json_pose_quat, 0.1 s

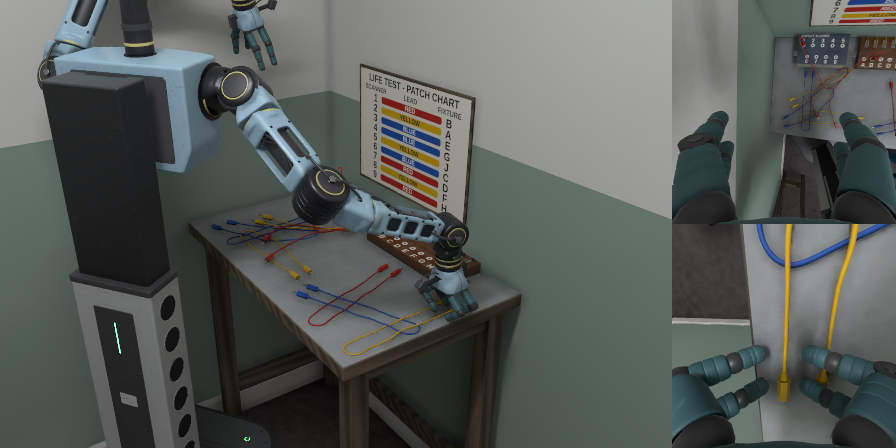R 164 -672 -3, 5 -3 -100, 55 84 0, 30, tips 19 -23 109, 19 23 109, -19 23 109, -19 -23 109. L 446 -61 500, 29 2 -96, -51 -84 -17, 112, tips 19 66 131, 19 -66 131, -19 -66 131, -19 66 131. Base. Camera -1132 -926 853, 84 34 -43, 37 -93 -2
{"right": {"position": [0.164, -0.672, -0.003], "rotation": [0.027, 0.287, 0.957, -0.009], "gripper": 0.030, "thumb": [0.019, -0.023, 0.109], "index": [0.019, 0.023, 0.109], "middle": [-0.019, 0.023, 0.109], "ring": [-0.019, -0.023, 0.109]}, "left": {"position": [0.446, -0.061, 0.500], "rotation": [0.049, -0.950, 0.278, -0.137], "gripper": 0.112, "thumb": [0.019, 0.066, 0.131], "index": [0.019, -0.066, 0.131], "middle": [-0.019, -0.066, 0.131], "ring": [-0.019, 0.066, 0.131]}, "base": [0.000, 0.000, 0.000]}

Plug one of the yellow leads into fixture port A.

{"right": {"position": [0.164, -0.672, 0.000], "gripper": 0.031, "middle": [-0.019, 0.023, 0.110]}}
